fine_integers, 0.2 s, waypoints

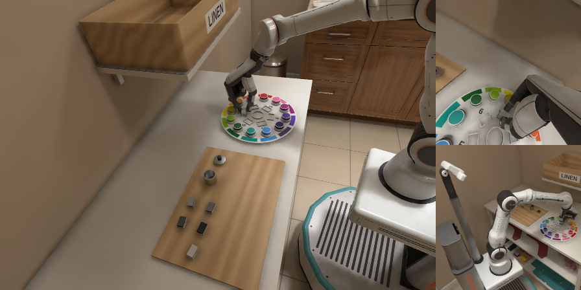R 653 0 841, -19 11 -98, 97 19 -17, 6, tips 21 46 176, 23 81 178, 9 64 89, -14 61 80, -31 60 72. Camera 282 663 1438, 43 -54 -72, -85 -52 -11
65282,-34,84148,-18733,-22403,545,554,2142,4587,17636,2272,8125,17803,924,6417,8903,-1416,6074,7967,-3130,5955,7223

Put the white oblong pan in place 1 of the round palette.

65249,-103,83876,-19216,-22797,287,0,2342,5387,17436,2445,7238,17468,917,6411,8878,-1478,6034,8015,-3075,5954,7212
